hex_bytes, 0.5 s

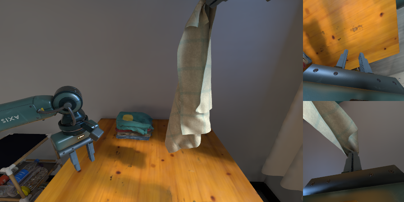R 133 -102 329, -38 26 89, -88 -41 -25, 2. L -212 325 296, -1 100 0, -64 0 -77, 34. Base. Head 0 22. Camera 1244, 0 38 93, 100 0 0

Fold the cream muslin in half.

800800800800800800F8F87378E7A78D692F739AA5800800800800800
